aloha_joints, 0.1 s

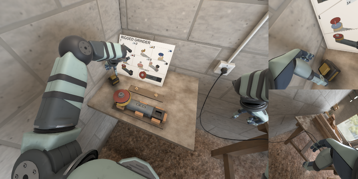R joints 144 -12 -12 107 25 -35 72, 480 -349 180, 0 1 -100, 1 -100 -1, 44, tips 12 11 105, 20 68 105, 6 68 106, -9 34 55. L joints 121 18 20 72 56 -10 20, 612 383 118, 0 0 -100, -47 -88 0, 78, tips 13 6 105, 18 -84 106, 3 -85 105, -10 -85 102. Torso joints 744. Base. Head 21 51. Camera 127 29 622, 59 23 -78, 36 -93 0
[2.112, 0.314, 0.357, 1.248, 0.974, -0.181, 0.346, 0.97, 0.013, 0.006, 0.105, 0.018, -0.084, 0.106, 0.003, -0.085, 0.105, -0.010, -0.085, 0.102, 2.520, -0.206, -0.204, 1.862, 0.433, -0.603, 1.255, 0.54, 0.012, 0.011, 0.105, 0.020, 0.068, 0.105, 0.006, 0.068, 0.106, -0.009, 0.034, 0.055, 0.744, 0.000, 0.000, 0.000, 0.371, 0.885]

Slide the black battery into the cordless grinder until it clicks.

[2.054, 0.316, 0.355, 1.222, 0.953, -0.156, 0.373, 0.96, 0.013, 0.006, 0.105, 0.018, -0.085, 0.106, 0.003, -0.085, 0.105, -0.010, -0.085, 0.102, 2.622, -0.202, -0.229, 2.015, 0.297, -0.331, 0.988, 0.55, 0.013, 0.011, 0.105, 0.020, 0.067, 0.105, 0.006, 0.068, 0.106, -0.009, 0.034, 0.055, 0.744, 0.000, 0.000, 0.000, 0.370, 0.886]
